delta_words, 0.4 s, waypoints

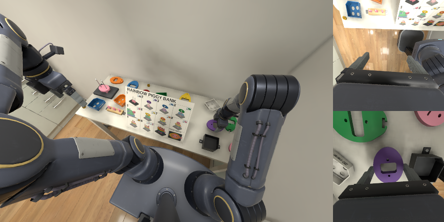R 337 690 324, 0 100 0, -18 0 -98, 84. L -371 339 269, 0 100 0, 93 0 -37, 110. Base. Camera 750, 0 85 53, 100 0 0

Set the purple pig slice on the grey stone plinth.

R right 24 up 79 away 48 cw 21 close 10 L right 0 tipaway 0
